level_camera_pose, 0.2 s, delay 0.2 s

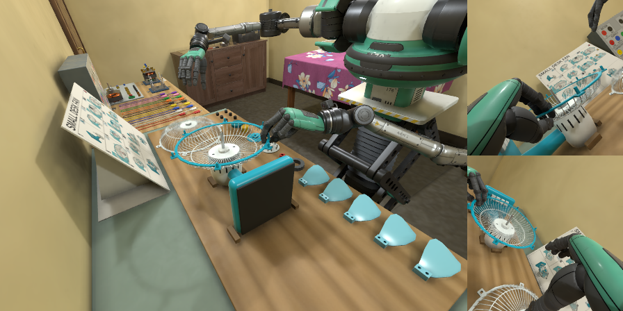R -141 210 753, -6 91 -41, -13 -42 -90, 96, tips 15 -12 123, 21 106 124, 4 106 125, -13 107 122, -28 104 102. L 63 294 490, -76 65 -2, 65 76 2, 0, tips 15 -41 123, 24 -52 125, 6 -54 125, -10 -43 56, -22 -42 51. Base. Camera 1246, -5 57 82, 100 9 0
R465553438494591459487458410096t500500500i500500500m500500500r500500500l500500500 L516574372424565498565576502000t500500500i500500500m500500500r500500500l500500500 B500500500

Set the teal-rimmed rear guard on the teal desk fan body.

L516577372424565498565576502000t507466481i493525486m499521486r500501501
